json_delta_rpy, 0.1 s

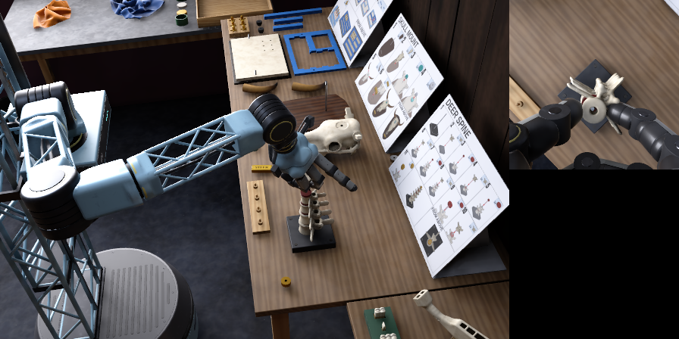R 714 -286 1074, 29 26 -92, 67 -75 0, 23, tips 0 -22 177, 30 125 157, 0 24 179, -30 -25 119. Base. Camera 535 -1292 2041, 4 74 -67, 99 -12 -8

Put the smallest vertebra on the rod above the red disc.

{"arm": {"position": {"x": 0.0, "y": 0.0, "z": -2.2}, "grip": 0.06}}
